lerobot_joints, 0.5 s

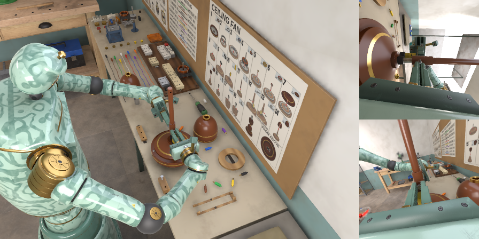R joints 60 32 -70 73 -39 64 -121, 524 -18 166, -4 100 2, 100 4 0, 10. L joints 50 32 -53 76 -55 69 -36, 522 47 160, -1 -100 0, -22 0 98, 2. Torso joints 314. Base. Camera 212 -854 1103, 27 67 -70, 93 -38 -1
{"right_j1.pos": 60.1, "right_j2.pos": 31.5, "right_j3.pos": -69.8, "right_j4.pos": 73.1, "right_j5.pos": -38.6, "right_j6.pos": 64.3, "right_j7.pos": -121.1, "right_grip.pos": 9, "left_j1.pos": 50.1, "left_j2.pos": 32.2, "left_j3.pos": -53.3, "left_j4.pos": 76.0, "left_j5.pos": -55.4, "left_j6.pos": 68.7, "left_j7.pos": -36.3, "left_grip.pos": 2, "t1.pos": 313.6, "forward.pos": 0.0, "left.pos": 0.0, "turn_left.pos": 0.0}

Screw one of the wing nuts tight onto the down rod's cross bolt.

{"right_j1.pos": 60.2, "right_j2.pos": 31.5, "right_j3.pos": -70.0, "right_j4.pos": 73.0, "right_j5.pos": -38.6, "right_j6.pos": 64.5, "right_j7.pos": -120.9, "right_grip.pos": 0, "left_j1.pos": 49.2, "left_j2.pos": 31.7, "left_j3.pos": -51.5, "left_j4.pos": 76.1, "left_j5.pos": -57.7, "left_j6.pos": 69.5, "left_j7.pos": -49.5, "left_grip.pos": 1, "t1.pos": 313.7, "forward.pos": 0.0, "left.pos": 0.0, "turn_left.pos": 0.0}
